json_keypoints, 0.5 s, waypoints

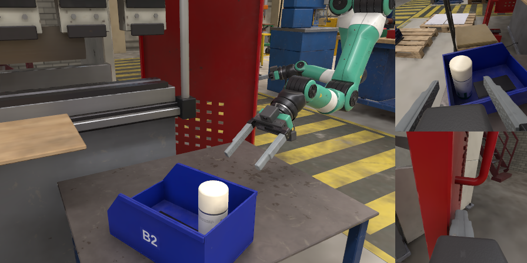R 362 -310 788, 95 -14 -28, -14 -99 0, 0. L 344 656 803, 52 68 -52, 80 -61 0, 80. Base. Camera 319 1323 1115, 18 -92 -35, -98 -19 0
{"right": {"points": [247.8, -293.9, 821.6, 363.3, -300.6, 788.2, 360.4, -320.4, 788.2]}, "left": {"points": [281.8, 573.7, 865.7, 383.5, 625.3, 803.2, 303.8, 685.8, 803.6]}, "base": [0.0, 0.0, 0.000]}

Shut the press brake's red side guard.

{"right": {"points": [289.7, -181.3, 829.5, 402.2, -165.4, 789.4, 403.2, -185.6, 789.4]}, "left": {"points": [281.8, 573.9, 865.8, 383.6, 625.3, 803.4, 304.0, 685.9, 803.7]}, "base": [0.1, 0.0, 0.000]}
